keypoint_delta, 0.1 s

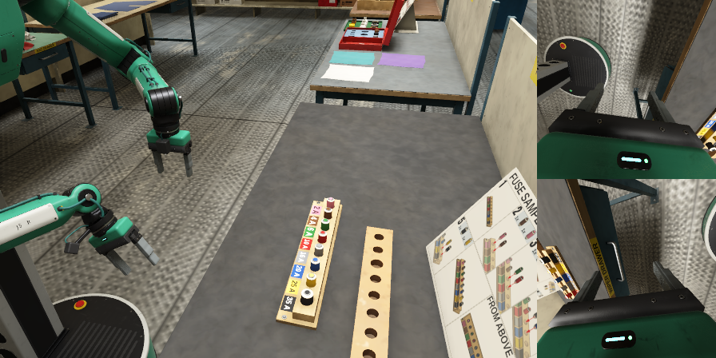R -336 705 728, 51 85 -14, -82 53 23, 96. L -287 603 1003, 1 100 -1, 96 -1 -28, 81. Base. Camera 1555, -1 54 84, 100 3 0

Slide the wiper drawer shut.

R487479494498509498476505506 L500500500
